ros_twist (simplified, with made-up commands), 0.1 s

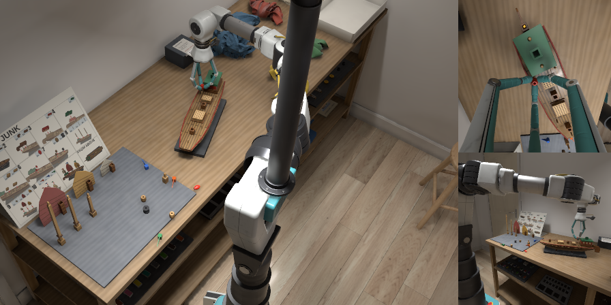R 524 -619 125, 0 0 -100, -74 68 0, 11, tips 0 -12 199, 10 6 199, -10 6 199. Base. Camera -232 734 1524, 27 -59 -76, -89 -46 5

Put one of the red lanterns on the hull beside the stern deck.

twist: {linear: {x: 0.000, y: 0.000, z: 0.000}, angular: {x: 0.00, y: 0.00, z: 0.00}}
gripper: {position: 0.000}
thumb: {thumb_x: 0.000, thumb_y: 0.000, thumb_z: 0.000}
index: {index_x: 0.000, index_y: 0.000, index_z: 0.000}
middle: {middle_x: 0.000, middle_y: 0.000, middle_z: 0.000}
cmd_vel: {linear: {x: 0.000, y: 0.000}, angular: {z: 0.00}}
